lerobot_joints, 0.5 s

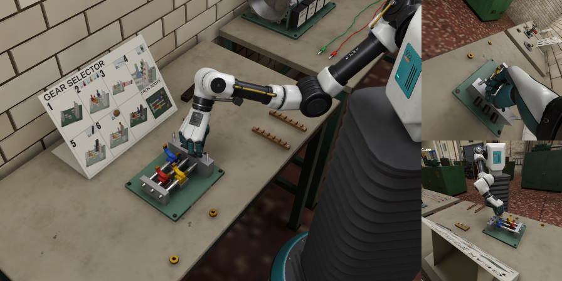R joints 34 -1 76 30 -89 -54, 566 -128 942, 0 0 -100, 50 87 0, 5, tips 15 36 125, 24 55 126, 6 55 126, -10 40 65, -21 39 59. Torso joints 458. Base. Camera 650 798 1954, -9 -69 -72, -99 12 1
{"j1.pos": 33.9, "j2.pos": -1.3, "j3.pos": 76.3, "j4.pos": 30.2, "j5.pos": -89.4, "j6.pos": -54.1, "grip.pos": 5, "thumb_x.pos": 14.8, "thumb_y.pos": 35.5, "thumb_z.pos": 124.6, "index_x.pos": 23.9, "index_y.pos": 55.0, "index_z.pos": 125.6, "middle_x.pos": 6.0, "middle_y.pos": 55.0, "middle_z.pos": 125.5, "ring_x.pos": -10.0, "ring_y.pos": 40.2, "ring_z.pos": 65.1, "little_x.pos": -21.3, "little_y.pos": 39.3, "little_z.pos": 58.7, "t1.pos": 458.5, "forward.pos": 0.0, "left.pos": 0.0, "turn_left.pos": 0.0}

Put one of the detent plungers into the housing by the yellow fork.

{"j1.pos": 34.7, "j2.pos": -1.3, "j3.pos": 78.9, "j4.pos": 30.2, "j5.pos": -92.4, "j6.pos": -52.3, "grip.pos": 0, "thumb_x.pos": 15.7, "thumb_y.pos": 43.1, "thumb_z.pos": 122.7, "index_x.pos": 22.8, "index_y.pos": 51.2, "index_z.pos": 124.5, "middle_x.pos": 6.0, "middle_y.pos": 52.4, "middle_z.pos": 124.5, "ring_x.pos": -10.0, "ring_y.pos": 40.2, "ring_z.pos": 61.5, "little_x.pos": -20.4, "little_y.pos": 39.3, "little_z.pos": 55.1, "t1.pos": 458.5, "forward.pos": 0.1, "left.pos": -0.3, "turn_left.pos": 0.0}
